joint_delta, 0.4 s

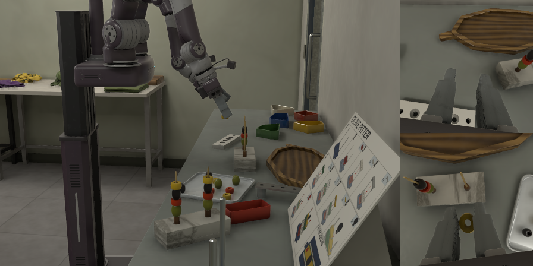R joints 37 15 46 102 110 18 34, 416 -376 1047, 47 0 -88, 2 -100 1, 21. L joints -46 13 70 84 25 -43 173, 428 -104 1050, 74 -35 -57, -44 -90 -1, 28. Torso joints 869. Base. Camera 310 -1877 1347, 1 97 -24, 100 -1 0

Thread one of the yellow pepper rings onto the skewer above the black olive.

R382537419524437492583499 L500500500500500500500500 B500500500
